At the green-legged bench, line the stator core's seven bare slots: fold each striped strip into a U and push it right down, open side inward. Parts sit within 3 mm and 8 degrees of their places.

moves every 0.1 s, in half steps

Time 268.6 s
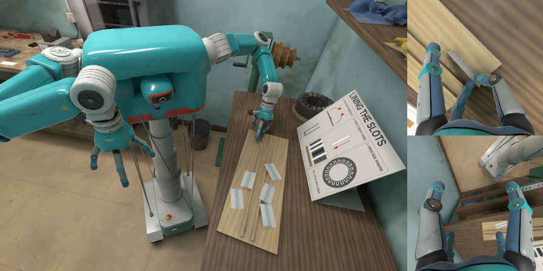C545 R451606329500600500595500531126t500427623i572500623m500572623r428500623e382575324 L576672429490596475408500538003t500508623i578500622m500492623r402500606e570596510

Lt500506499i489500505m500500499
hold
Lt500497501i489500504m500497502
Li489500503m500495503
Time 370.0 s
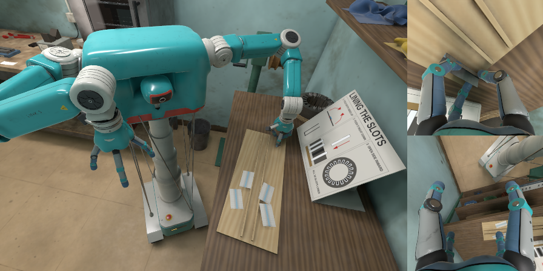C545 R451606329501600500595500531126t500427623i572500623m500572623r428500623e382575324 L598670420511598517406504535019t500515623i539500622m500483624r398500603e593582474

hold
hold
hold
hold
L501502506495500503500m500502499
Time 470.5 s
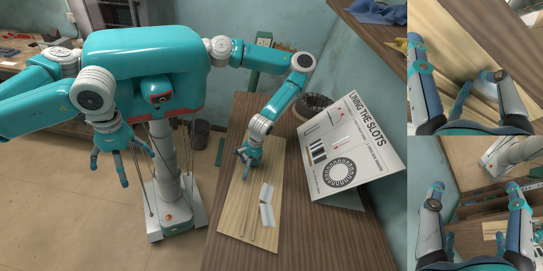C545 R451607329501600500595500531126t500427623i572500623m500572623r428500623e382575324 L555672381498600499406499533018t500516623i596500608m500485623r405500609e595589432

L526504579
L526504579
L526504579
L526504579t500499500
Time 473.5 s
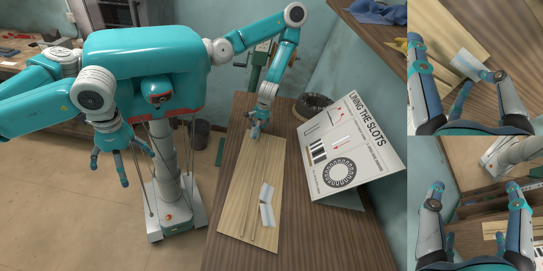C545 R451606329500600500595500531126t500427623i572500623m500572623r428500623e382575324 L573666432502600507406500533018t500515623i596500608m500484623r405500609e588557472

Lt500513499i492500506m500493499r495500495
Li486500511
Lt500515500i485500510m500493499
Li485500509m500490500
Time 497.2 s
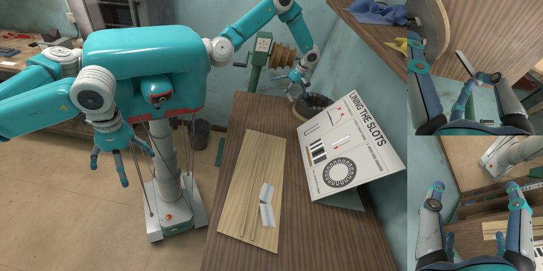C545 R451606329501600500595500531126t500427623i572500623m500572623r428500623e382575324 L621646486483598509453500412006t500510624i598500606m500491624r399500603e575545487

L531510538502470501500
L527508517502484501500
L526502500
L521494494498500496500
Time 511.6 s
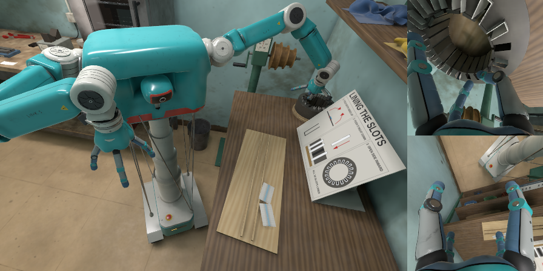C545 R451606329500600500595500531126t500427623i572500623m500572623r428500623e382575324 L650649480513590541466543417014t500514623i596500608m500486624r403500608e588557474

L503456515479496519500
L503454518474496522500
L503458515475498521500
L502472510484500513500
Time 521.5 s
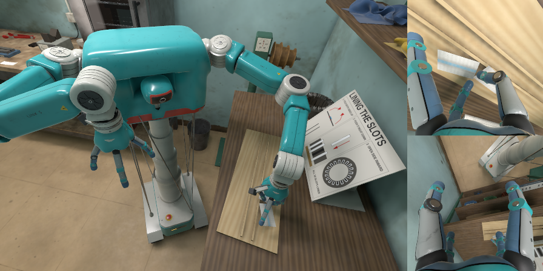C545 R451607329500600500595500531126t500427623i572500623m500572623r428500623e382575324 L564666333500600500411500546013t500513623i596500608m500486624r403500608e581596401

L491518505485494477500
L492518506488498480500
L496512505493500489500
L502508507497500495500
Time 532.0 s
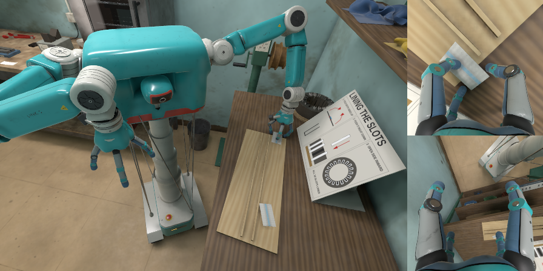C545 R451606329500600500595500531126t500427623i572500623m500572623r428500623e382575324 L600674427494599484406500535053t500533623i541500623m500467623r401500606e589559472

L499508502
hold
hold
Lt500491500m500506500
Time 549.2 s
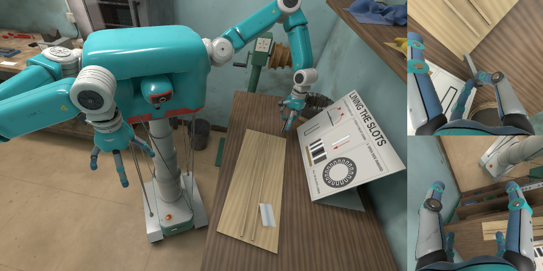C545 R451606329500600500595500531126t500427623i572500623m500572623r428500623e382575324 L606652430498600494406500535008t500512623i596500608m500490624r401500606e582548478

Lm500503498
hold
Lt500499500
Lt500498500m500500499
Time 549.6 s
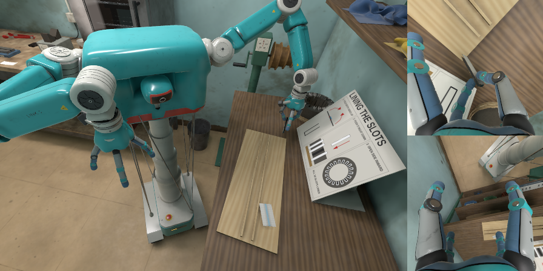C545 R451606329500600500595500531126t500427623i572500623m500572623r428500623e382575324 L606652430498600494406500535006t500512623i596500608m500493622r401500606e582548478

Lt500497500m500499500
Lm500498501
Lm500497502
hold
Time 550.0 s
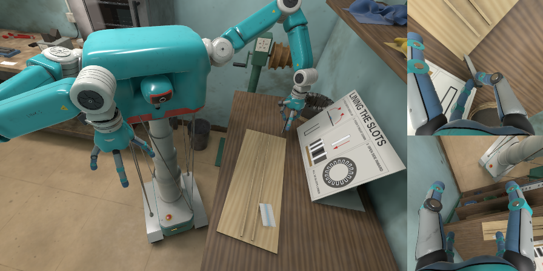C545 R451606329500600500595500531126t500427623i572500623m500572623r428500623e382575324 L606652430498600494406500535006t500510623i596500608m500490623r401500606e582548478

L506492515503488500500t500501500m500500501
L513482537504470498500m500502499
L520476558507456498500
L522476568508448499500t500501500
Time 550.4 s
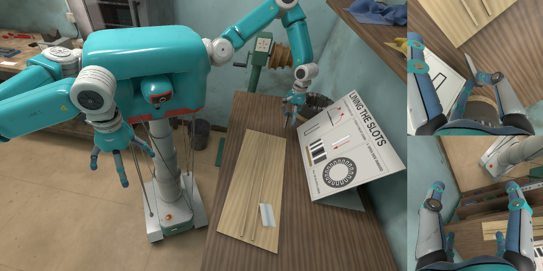C545 R451606329500600500595500531126t500427623i572500623m500572623r428500623e382575324 L608649437500600497401500516007t500511623i596500608m500490624r401500606e579544480

L525478573510444500500m500502499
L527482577510444500500m500502499
L527484577510444500500m500501500
L527486574510444503500
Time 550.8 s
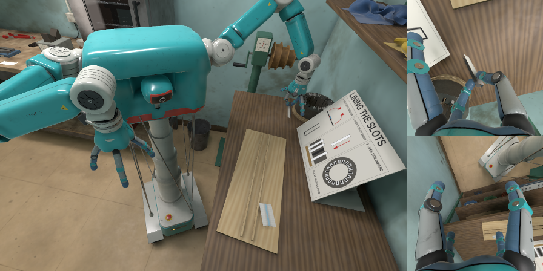C545 R451606329500600500595500531126t500427623i572500623m500572623r428500623e382575324 L614646453499600503403500475007t500512624i596500608m500491623r401500606e574540482

L528486575510444503500t500499499
L528486575509444505500
L527488577509444505500
L527492577509444505500m500501499
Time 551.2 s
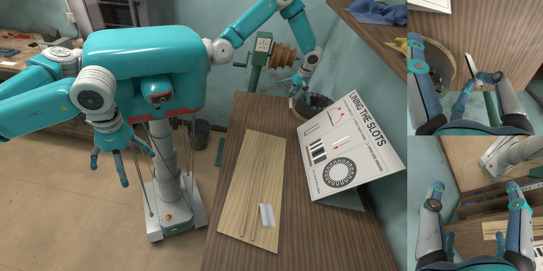C545 R451606329501600500595500531126t500427623i572500623m500572623r428500623e382575324 L620643471492599509426500433007t500512623i596500608m500491624r401500606e574540482

L525494576508446506500t500500501
L526498571506448508500m500501498
L523504563505454507500m500501499
L519510552503462505500
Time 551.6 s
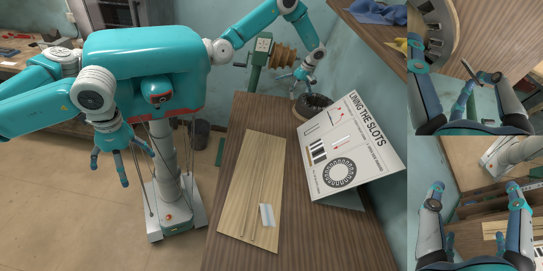C545 R451606329501600500595500531126t500427623i572500623m500572623r428500623e382575324 L626643485483598508455499411007t500512624i596500608m500492622r401500606e578544481

L518510531503476503500t500499499m500500501
L523506506502490501500
L524498494500498497500
L520490491498500490500
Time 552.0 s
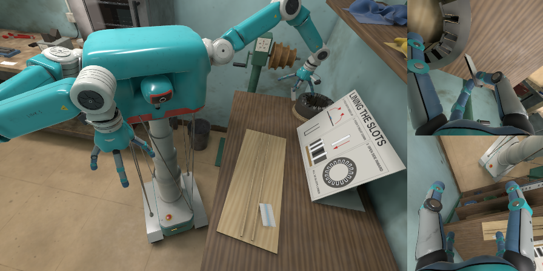C545 R451606329500600500595500531126t500427623i572500623m500572623r428500623e382575324 L630645487482598507462499407007t500511623i596500608m500491623r401500606e581549480

L516488493494500485500
L515488494494500485500
L514490496496500489500
hold
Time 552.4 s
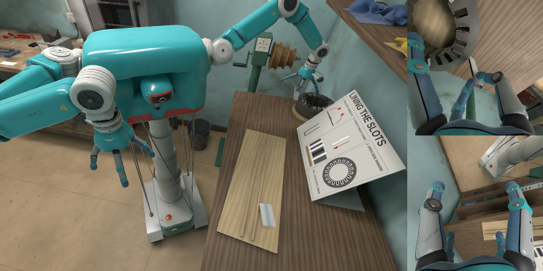C545 R451606329500600500595500531126t500427623i572500623m500572623r428500623e382575324 L634643485492600503462500407007t500511623i596500608m500491624r401500606e579547481

hold
hold
hold
L504496498495500493500
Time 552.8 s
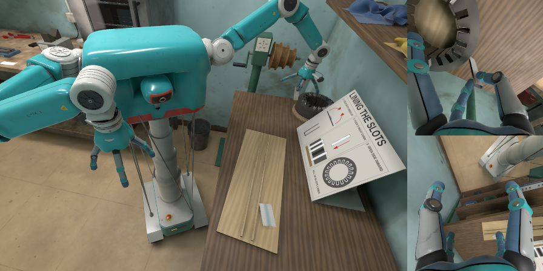C545 R451606329500600500595500531126t500427623i572500623m500572623r428500623e382575324 L634643485493600503462500407007t500511623i596500608m500491624r401500606e579546481

L510494498495500488500
L510492498494500485500
L508492496495500488500
L504486498496500492500
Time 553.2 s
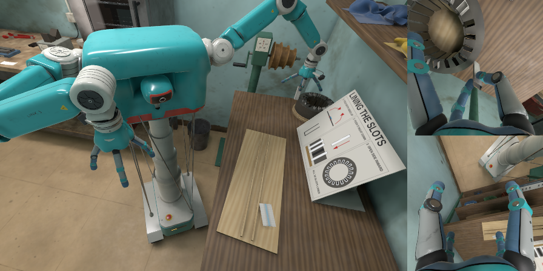C545 R451606329500600500595500531126t500427623i572500623m500572623r428500623e382575324 L636642484502600499463500407007t500511623i596500608m500491624r401500606e577544483

L502478501
L499468502
L500462503502502501500
L511468499504510508500
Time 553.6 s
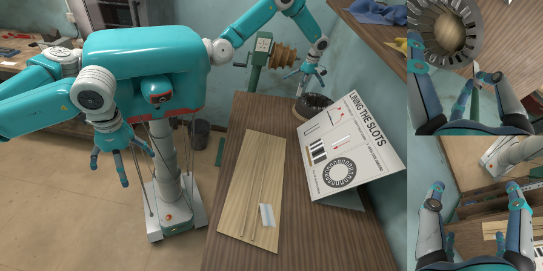C545 R451606329500600500595500531126t500427623i572500623m500572623r428500623e382575324 L636636484503600499462500408007t500511623i596500608m500491624r401500606e575542483

L525480498507518516500
L535494495509524520500
L539504496510524519500
L541506495512524517500
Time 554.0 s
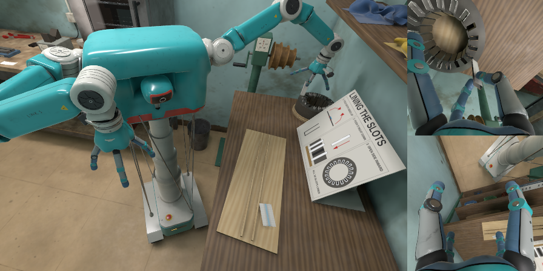C545 R451606329500600500595500531126t500427623i572500623m500572623r428500623e382575324 L643634483490599505448500415007t500511623i596500608m500491624r401500606e582549479

L539506496513524516500
L541508495513524516500
L537508497511522515500
L523504498508512509500
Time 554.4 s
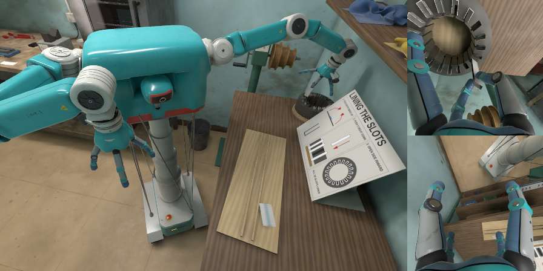C545 R451606329500600500595500531126t500427623i572500623m500572623r428500623e382575324 L651636482480596517433499426007t500511623i596500608m500491624r401500606e591564470

L507498501503504503500
L499496502
hold
hold
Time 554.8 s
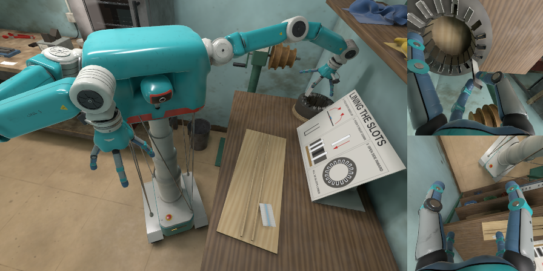C545 R451606329501600500595500531126t500427623i572500623m500572623r428500623e382575324 L651636482480596518433500426007t500511623i596500608m500491624r401500606e592567469

hold
hold
hold
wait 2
L500504503510498503500
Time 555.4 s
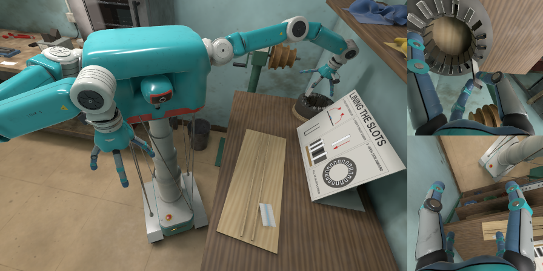C545 R451606329500600500595500531126t500427623i572500623m500572623r428500623e382575324 L651636482480596518433500426007t500511623i596500608m500491624r401500606e592567469

L499510504519498505500
L499512502
L499508502504498501500
L497508503
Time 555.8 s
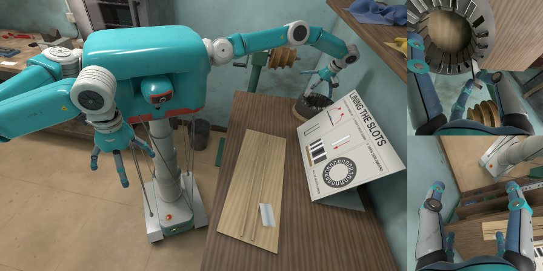C545 R451607329500600500595500531126t500427623i572500623m500572623r428500623e382575324 L651638483477594526434504425007t500511623i596500608m500491624r401500606e593570467

L497506503
hold
hold
hold
hold
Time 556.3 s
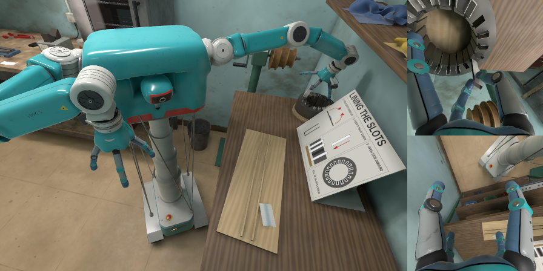C545 R451606329500600500595500531126t500427623i572500623m500572623r428500623e382575324 L651639483477594526434505425007t500511623i596500608m500491624r401500606e594570467

L502498501
hold
hold
hold
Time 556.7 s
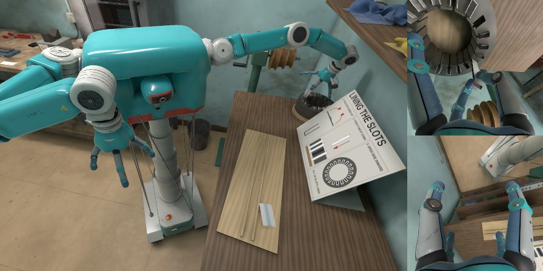C545 R451606329500600500595500531126t500427623i572500623m500572623r428500623e382575324 L651639483477594526434505425007t500511623i596500608m500491624r401500606e594571466

L502498501501494498500
L502500501501488498500
L503500503501486498500
L503500503501486498500
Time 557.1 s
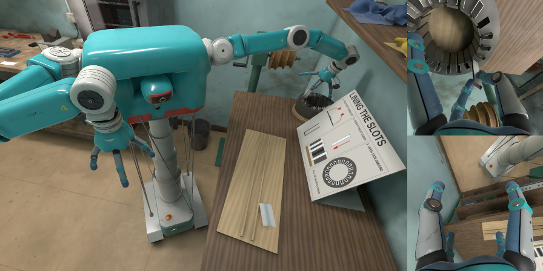C545 R451606329500600500595500531126t500427623i572500623m500572623r428500623e382575324 L652640483476594525439506421007t500511623i596500608m500491624r401500606e594573465

L502498501
L500498500500496500500
L501496498
L504498498
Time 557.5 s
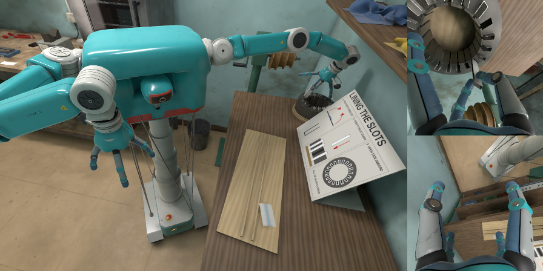C545 R451606329500600500595500531126t500427623i572500623m500572623r428500623e382575324 L652640483475594525443506418007t500511623i596500608m500491624r401500606e595575465

L504498498500502500500
L501498498
L500498497500502500500
L500498500
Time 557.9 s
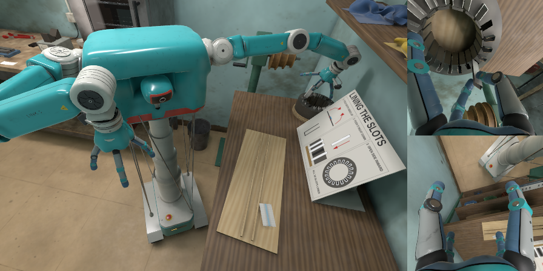C545 R451606329500600500595500531126t500427623i572500623m500572623r428500623e382575324 L653640482475594525442506419007t500511623i596500608m500491624r401500606e595576464

hold
hold
hold
L497500503498502499500
L497502503495502496500
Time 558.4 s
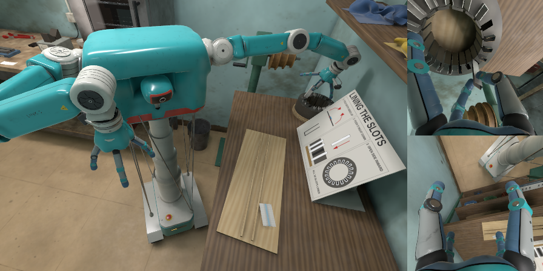C545 R451606329500600500595500531126t500427623i572500623m500572623r428500623e382575324 L653640482476594525441506419007t500511623i596500608m500491623r401500606e595575464

L496502505494502495500
L495502506494500495500
L495502506495500493500
L495504503495502493500
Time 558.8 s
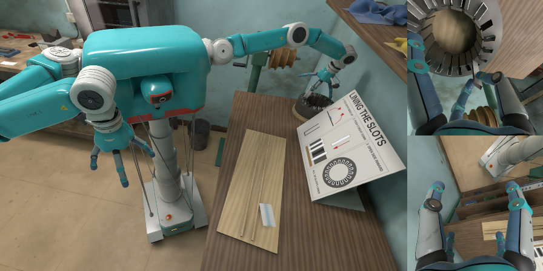C545 R451606329500600500595500531126t500427623i572500623m500572623r428500623e382575324 L652641483480596521441505419007t500511623i596500608m500491623r401500606e593570468

hold
hold
L500498503
hold
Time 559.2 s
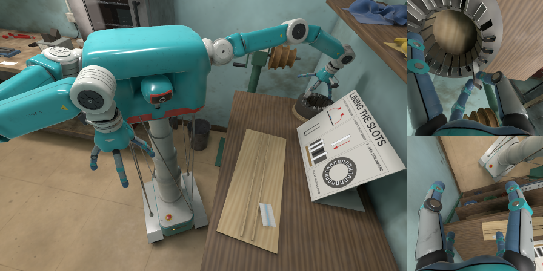C545 R451606329500600500595500531126t500427623i572500623m500572623r428500623e382575324 L652642483482596520440505420007t500511623i596500608m500491623r401500606e593568469

hold
hold
L497502503495500496500
L495506506491500492500
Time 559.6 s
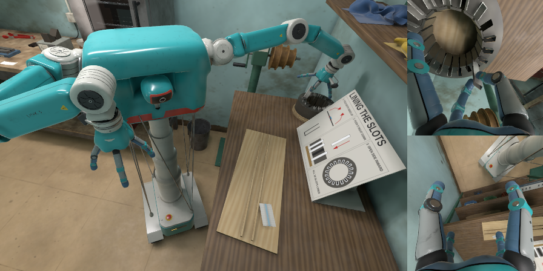C545 R451606329500600500595500531126t500427623i572500623m500572623r428500623e382575324 L652642483483597519440505420007t500511623i596500608m500491623r401500606e592567469

L492510509491500492500
L494512508494500492500
L493518505494502492500
L493520505495502493500
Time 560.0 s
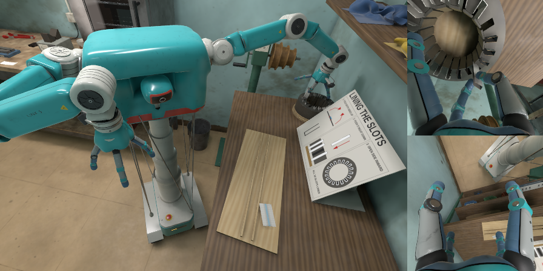C545 R451606329500600500595500531126t500427623i572500623m500572623r428500623e382575324 L651645485489598514440504420007t500511623i596500608m500491623r401500606e591563472

L496522505495500496500
L497522503
L499514502498500499500
L499504502
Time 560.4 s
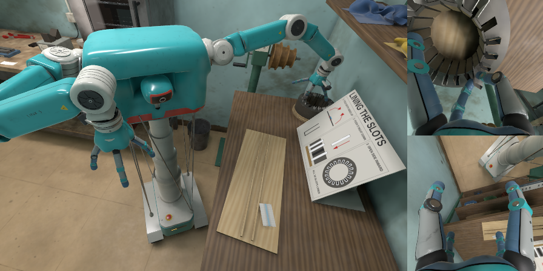C545 R451606329500600500595500531126t500427623i572500623m500572623r428500623e382575324 L650650485490599511440504420007t500511623i596500608m500491623r401500606e591564472

hold
hold
hold
hold
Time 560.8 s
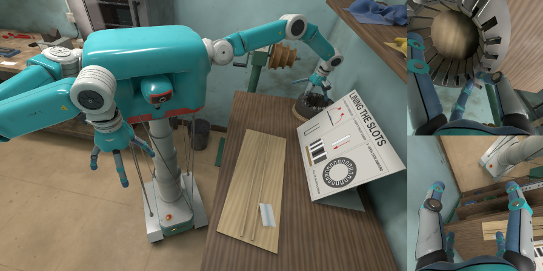C545 R451606329500600500595500531126t500427623i572500623m500572623r428500623e382575324 L650650485491599511440504420007t500511623i596500608m500491623r401500606e591564472

Lt500503500i500500501m500495500r502500502
hold
L498498499t500502500i499500501r502500502
hold
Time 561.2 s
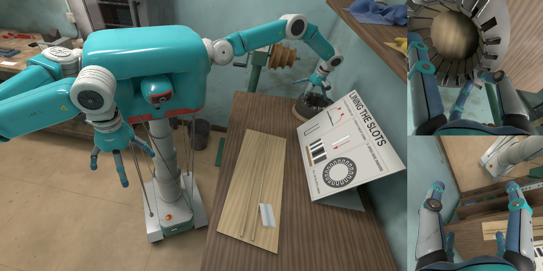C545 R451606329500600500595500531126t500427623i572500623m500572623r428500623e382575324 L650650485491599512440504420014t500514623i596500609m500487623r403500608e591564472

hold
Li503500497
L500496500i503500497
L500488500
L499478502i503500497
